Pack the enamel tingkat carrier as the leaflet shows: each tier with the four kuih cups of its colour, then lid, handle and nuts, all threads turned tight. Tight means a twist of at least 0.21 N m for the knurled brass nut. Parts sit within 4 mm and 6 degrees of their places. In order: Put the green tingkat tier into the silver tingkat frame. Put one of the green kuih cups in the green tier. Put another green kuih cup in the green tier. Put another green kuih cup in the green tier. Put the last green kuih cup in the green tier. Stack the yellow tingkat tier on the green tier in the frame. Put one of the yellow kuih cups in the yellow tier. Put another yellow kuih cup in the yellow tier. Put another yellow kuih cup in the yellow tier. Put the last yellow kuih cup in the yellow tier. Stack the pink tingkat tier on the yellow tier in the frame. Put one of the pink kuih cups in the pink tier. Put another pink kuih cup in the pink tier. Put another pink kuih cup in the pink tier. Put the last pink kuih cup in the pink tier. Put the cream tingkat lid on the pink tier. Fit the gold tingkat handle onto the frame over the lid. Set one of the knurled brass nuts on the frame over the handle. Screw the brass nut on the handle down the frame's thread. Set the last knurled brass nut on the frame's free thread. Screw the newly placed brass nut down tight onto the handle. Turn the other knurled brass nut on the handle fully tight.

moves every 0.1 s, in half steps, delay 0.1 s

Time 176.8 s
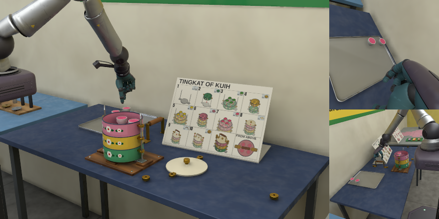C517 R452620683502600496504504600032t515514624i515579625m506543574r490540566l479540559e428499603

R458538664505506516500
R457538663506506517500
R458540664506506517500
R457540663506506517500
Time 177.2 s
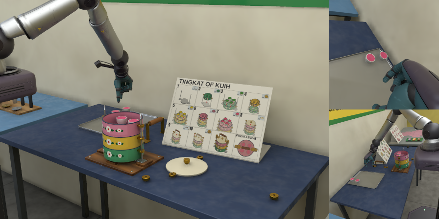C517 R446627710492600498507502600032t515514624i515579625m506543574r490540566l479540559e429508626

R457544660505506516500
R459550652505506516500
R466568624505506511500
R475584593504504510500
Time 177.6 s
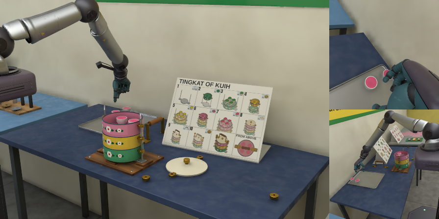C517 R439634736482598501510501599032t515514624i515579625m506543574r490540566l479540559e425521646

R486582553
R494568525
R499540506
R500520500502502499500
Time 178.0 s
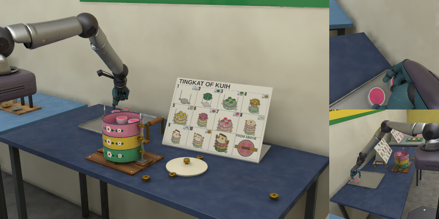C517 R436647746479598502512501599032t515514624i515579625m506543574r490540566l479540559e421537656

hold
hold
hold
hold
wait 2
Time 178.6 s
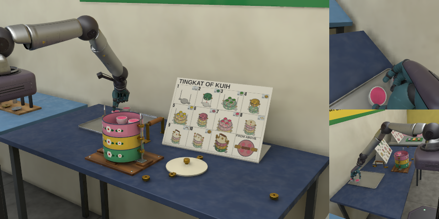C517 R436649746479598502512500599032t515514624i515579625m506543574r490540566l479540559e421539656

R500496496
hold
hold
R501498497
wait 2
R499514498
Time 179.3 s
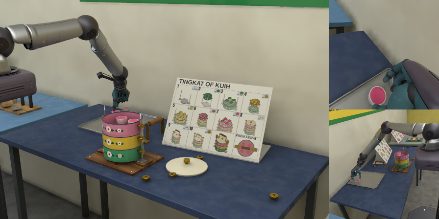C517 R436648746479598502512500599032t515514624i515579625m506543574r490540566l479540559e422539656

R499526498
R499538498
R499538498
R498528497
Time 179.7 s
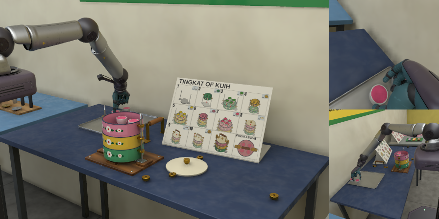C517 R436652746479598502512500599032t515514624i515579625m506543574r490540566l479540559e422542656

R499514498
hold
hold
hold
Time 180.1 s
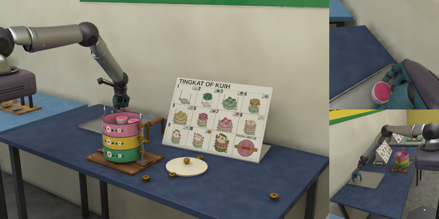C517 R436656746479598502512500599032t515514624i515579625m506543574r490540566l479540559e421546657

Rt500505500i500495500
hold
Rt500505500i500496500
Rt500504500i500496500
Rt500504500i500496500
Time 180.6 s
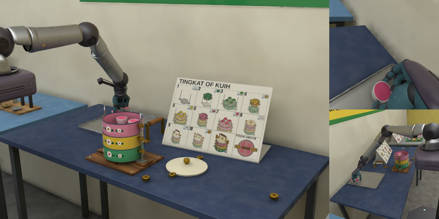C517 R436656746479598502512500599025t515519624i515574625m506543574r490540566l479540559e421546657

Rt500501500i500499500
Rt501505499i501495499m500500499r500500499l500500499
Rt501510498i501491498m500500497r500500497l500500497
R499490498t501511498i501490498m500500497
R499474498t500512498i501489498m500500497r500500497l500500498
R500444493m500500497r500500497l501500498
R501412483500498500500m500500497l501501498
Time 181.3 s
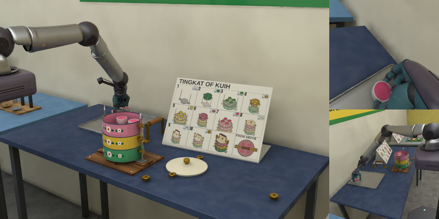C517 R436655746479598502512500599022t515521624i515573625m506543570r490540563l479540556e422545657

R505392455500496500500t501511498m500500497r500500497l500501498
R509388415500494500500e524380432
R511400376500492500500m500500497r500501497l500500498
R514416351501492502500
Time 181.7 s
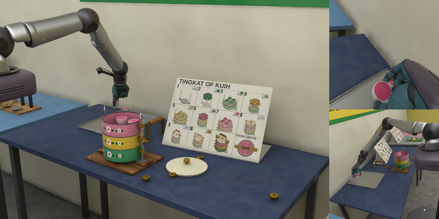C517 R437640741480598502511500599022t515521624i515573625m506543567r490540559l479541554e424530651

R513430337501490502500m500501498l500501498
R514438332499490503500m500501498r499501499
R513440330498490501500
R513440330498490501500
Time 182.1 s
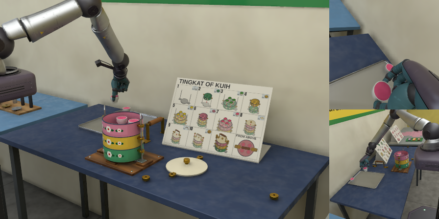C517 R439627716480598502506499600023t515521624i515573625m506544564r490541557l478541552e430514629

R513440330498490501500m500501499r500501499
R513440330499490503500
R513440330501490502500
R513440330500488500500
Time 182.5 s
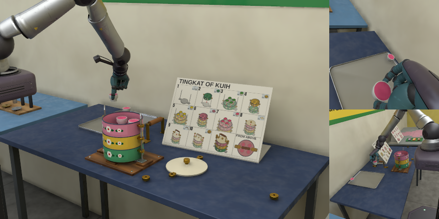C517 R442617689480598501501500600023t515521624i515573625m506545562r490542556l478542551e429503607

R514440332500488500500
R514442332498490501500e445446402
R516442331499490503500e440450413
R513442330499490503500e436454419
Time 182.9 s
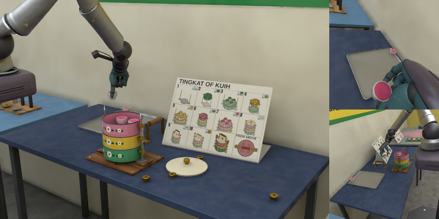C517 R444608661480598500495499600023t515521624i515573625m506545562r490542556l478542551e422494587

R516446331498490501500
R514456332498490501500
R513488344498490501500
R511530364
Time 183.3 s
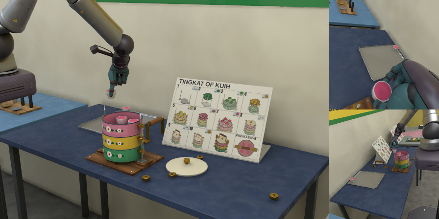C517 R447599634480598498490500600023t515521624i515573625m506545562r490542556l478542551e412487574

R508572399501494502500
R504600437
R502602468500496500500
R499586487
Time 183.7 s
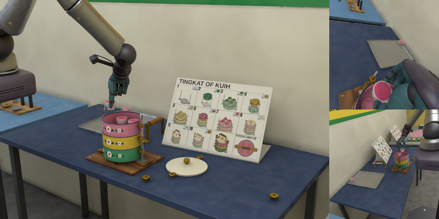C517 R449607616479598498487499599023t515521624i515573625m506545562r490542556l478542551e413493565

R498558497
hold
hold
R498502501
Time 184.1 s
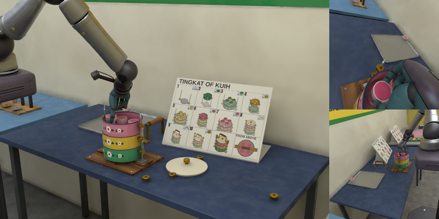C517 R449619614479598498486499599023t515521624i515573625m506545562r490542556l478542551e418501564

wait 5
R497498502
hold
hold
R496510500
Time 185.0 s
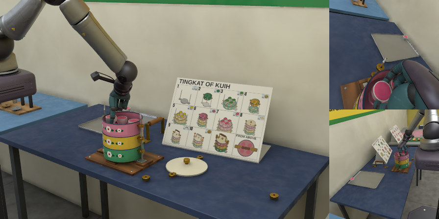C517 R449620614479598497486500599023t515521624i515573625m506545562r490542556l478542551e418501564

R497520499
R497530499
R499528498500502500500
R497520499
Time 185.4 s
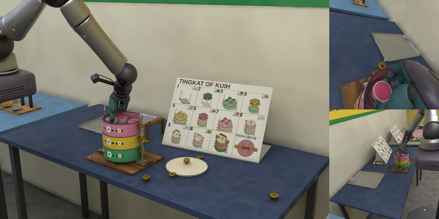C517 R448622614479598497486500599023t515521624i515573625m506545562r490542556l478542551e420503563

hold
hold
Rt502511498
hold
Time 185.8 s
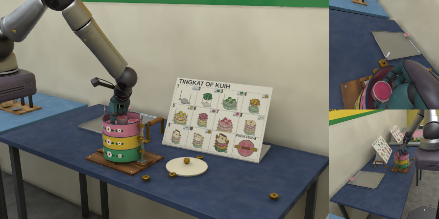C517 R449625614479598498487500599023t515521624i515573625m506545562r490542556l478542551e421505563

hold
Rt501506499i501494499
R498496501500498500500t499500500i500499500
R498482501t499498500i500502500
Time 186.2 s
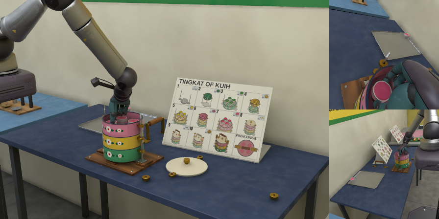C517 R448625614479598498487500599023t516521624i515573625m506545562r490542556l478542551e421505563

R498462501t500496500i500504500
R498428508t500496500i500504500
R497402523501500497500t500496500m500500501r500500501l500500501
R497394560503500493500m500499505r500500503
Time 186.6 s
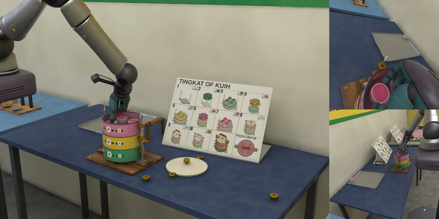C517 R449620614479598497486500599029t515517624i515577625m506545562r490542556l478542551e419501564

R494408602504502491500i500501500m500498507r500499503l501498505
R494448640506502487500m500498508r500498506l500499503
R495488660506502487500m500500506l500499502
R493520668507500484500i500501500m500501504r500499505l500500502
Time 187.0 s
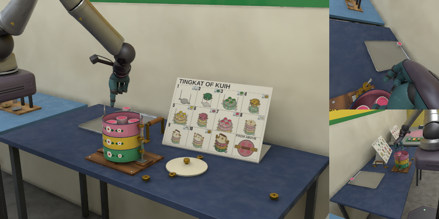C517 R449605628484599499486499599031t515514624i515578625m506543570r490541560l478540555e414491570

R494534670507500484500r500500502
R494540670508500483500m500500501r500500502
R494542670508500483500l500500502
R495542672508502483500m500500501r500500501
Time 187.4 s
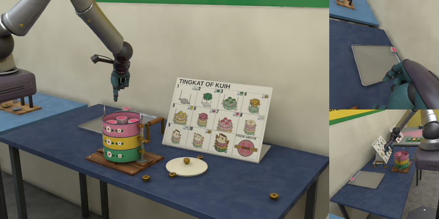C517 R448609655492600502486497599032t515514624i515579625m506544574r490540565l478540557e422495581

R495542672508502483500
R495542672508502483500
R494542670508500483500l501499501
R494544670507500481500
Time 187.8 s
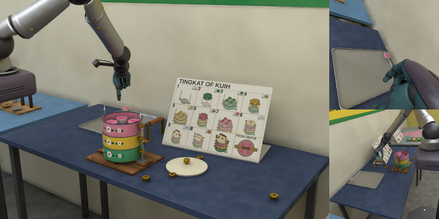C517 R448616683500600506486494599032t515514624i515579625m506544574r490540566l478540559e430503597

R494544670507500481500
R494544670507502481500
R497544671510502482500
R497544671510502482500
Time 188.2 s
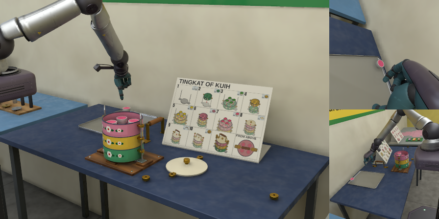C517 R448623711510599510485491599032t515514624i515579625m506544574r490540566l479539559e433513618

R496544669508500483500
R496548666508500483500
R496556657508500483500
R498572630507500484500
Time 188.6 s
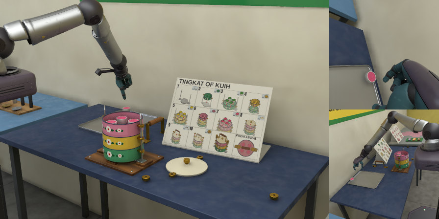C517 R448630739518597514485488598032t515514624i515579625m506544574r490540566l479539559e429525641

R497586598
R499584557
R501570528502502496500
R502544508502502496500
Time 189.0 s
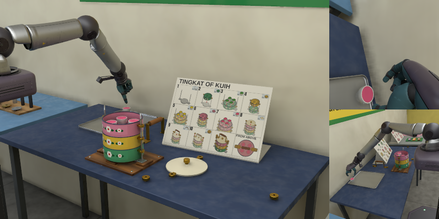C517 R447643758524596517484487598032t515514624i515579625m506544574r490540566l479539559e421541657

R502522499
hold
hold
hold
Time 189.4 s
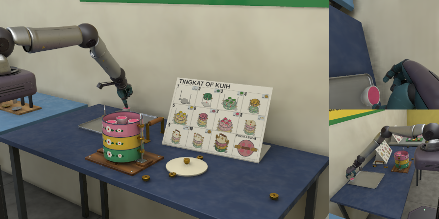C517 R448648760525595517485486598032t515514624i515579625m506544574r490540566l479539559e421547658

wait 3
R500498496
hold
hold
R501498497
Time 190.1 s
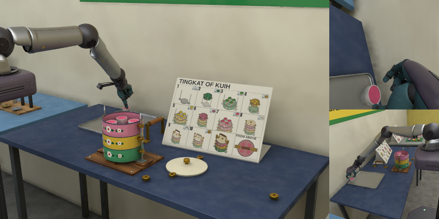C517 R448649759525595517485486598032t515514624i515579625m506544574r490540566l479539559e421548657

hold
hold
R499512498500498500500
R499526498
R499538498
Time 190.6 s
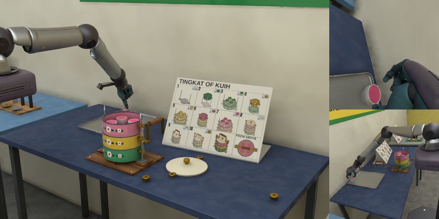C517 R448649759525595517484486598032t515514624i515579625m506544574r490540566l479539559e421548657

R502538499e490540506
R501528497e491530508
hold
hold
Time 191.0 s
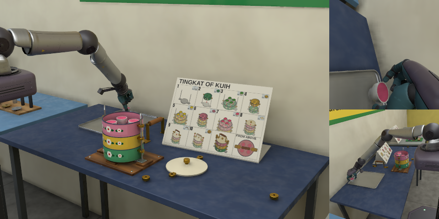C517 R448655759525595517484487598032t515514624i515579625m506544574r490540566l479539559e420554658

hold
hold
Rt500505500i500495500
hold
Rt500505500i500495500
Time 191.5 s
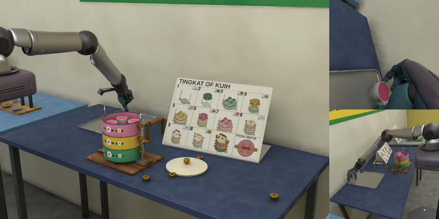C517 R448656759525595517484486598029t515517624i515576625m506544574r490540566l479539559e420554658

Rt500504500i500496500
Rt500504500i500496500
Rt500501500i500499500
Rt501505499i501495499m500500498r500500499l500500499
Rt501510498i501491498m500500497r500500497l500500497
R499494498t501511498i501490498m500500497l501500497
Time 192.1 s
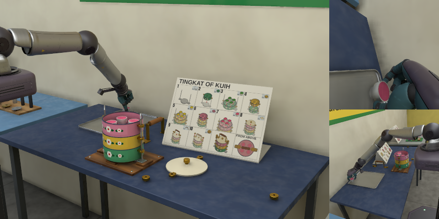C517 R448656759525595517484486598023t515520624i515573625m506544573r490540565l479539559e420554658

R499480498t500512498i501489498m500500497r500500497
R500460496m500500497r500500497l501501498
R502426487500502500500m500500497l500500498
R501400471500508500500m500500497r500500497l500500498
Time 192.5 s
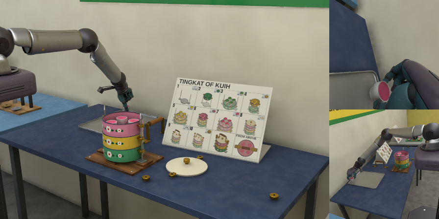C517 R448652759525595518484486598022t515521624i515572625m506544569r490540561l479540555e420552658

R505390431500520500500t501511498m500500497l500500498
R506400391500532500500m500500497r500501497l500501498
R509420354500542500500
R510438337500546500500m500500497l500501498
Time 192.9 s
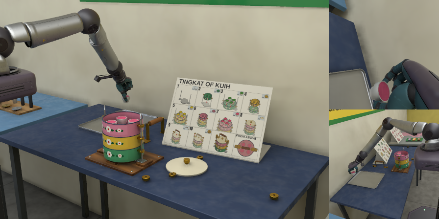C517 R449636748527595515495486599022t515521624i515572625m506544565r490540558l479540553e424533651

R512448328498550501500m500501498r500501498e525408395
R513454326498550501500e516416396
R511454327498552501500e507420400
R511456327498552501500r499502499l500501500
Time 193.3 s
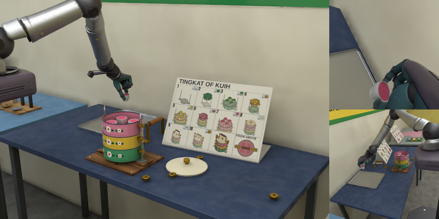C517 R451627721530595507522486596023t515521624i515572625m506545563r490541556l478541551e429516633

R511454327498552501500
R511454327498550501500
R513454326498550501500e476430411
R514454327498552501500e470434413
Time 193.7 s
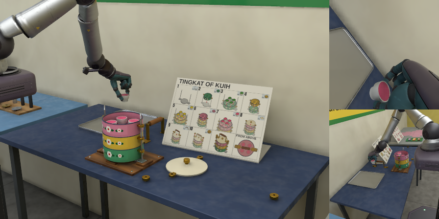C517 R453620693530595499549486586023t515521624i515572625m506545563r490543556l478542551e428503618

R514454327498552501500
R514454327500552500500
R512454328499552498500
R512454328499552498500e440436429
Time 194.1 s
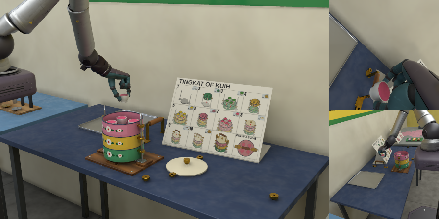C517 R456612664529595490571486569023t515521624i515572625m506545563r490543556l478542551e423492603

R515454329498552501500e433438433
R515454329498552501500e428440436
R515456329498552501500
R513462330498550501500
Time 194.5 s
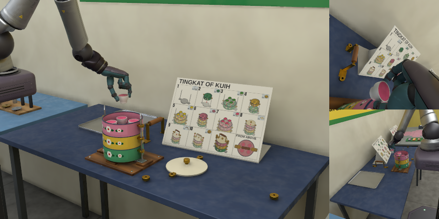C517 R458605636525595482588486546023t515521624i515572625m506545563r490543556l478542551e412482591

R512490340500546500500
R511524357500542500500
R507566397500530500500e549554446
R505592436498520501500e578584452
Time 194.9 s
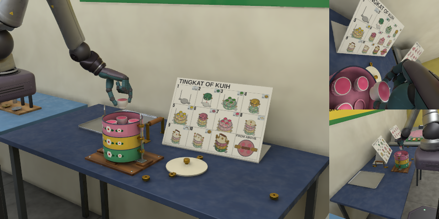C517 R460604611519595477597486522023t515521624i515572625m506545563r490543556l478542551e404477583

R501592471
R498574489
R497544499
hold
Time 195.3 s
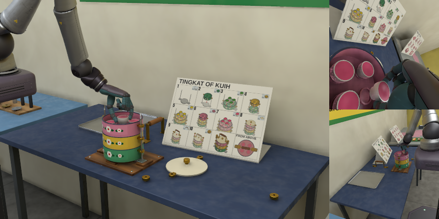C517 R460618605517595475598487516023t515521624i515572625m506545563r490543556l478542551e416490577

hold
hold
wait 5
R497510499
R497520499
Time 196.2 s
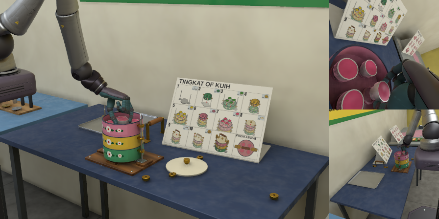C517 R460620605517595475598487516023t515521624i515572625m506545563r490543556l478542551e418492576

R497530499
R497528499
R497520499
hold
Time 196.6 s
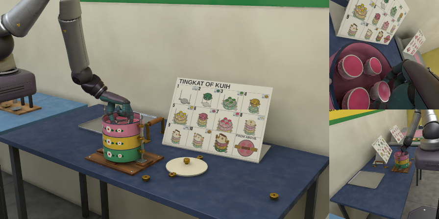C517 R460624605517595475598487516023t515521624i515572625m506545563r490543556l478542551e421496576

hold
hold
Rt501509499i501492499
R497496499t500503500i500497500
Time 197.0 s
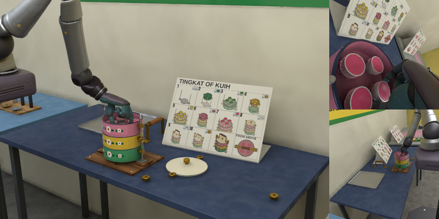C517 R460625605517595475598487516023t515521624i515572625m506545563r490543556l478542551e422498576

R497482499t500499500i500501500
R497464499t500497500i500503500e475468497
R497436499t500495500i500505500e451438504
R497416499
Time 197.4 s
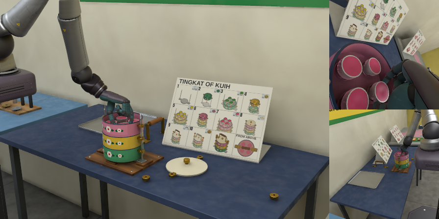C517 R460622605517595475598487516027t515518625i515575625m506545563r490543556l478542551e421496576

R498414501i500502500m500499504r500499504l501498502
R498428501i500501500m500498507l500499503
R498456501i500501500m500499507r500498507l500498505
Rm500500506l500499504
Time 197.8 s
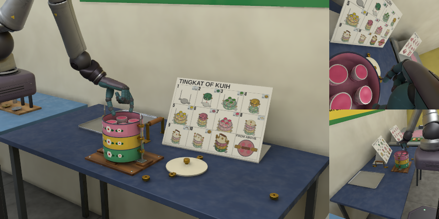C517 R460609605517595475598487516031t515515625i515578625m506543569r490542559l478541554e410483579

R499492498r500501503
Rm500500503r500500502l501500502
Rr500500502
Rr500499502l500500502
Rt500499500i500502501m500500501l500500501
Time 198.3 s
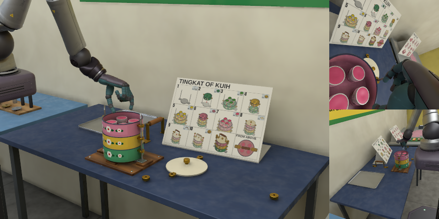C517 R460607605517595475598487516031t515515625i515579625m506543574r490541565l479539558e407480580

Rt500493501i502509502m499501512
Rt500484500i505514501m498513533
Rt500478499i506520499m499544546
Rt500481498i506518497m501557535l501500501
Rm502540516
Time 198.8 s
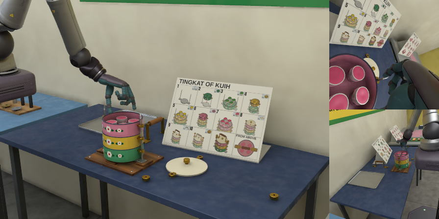C517 R460607605517595475598487516063t515499625i520596627m504559611r490540566l478539559e407480580

Ri502503499m501523501
hold
hold
hold
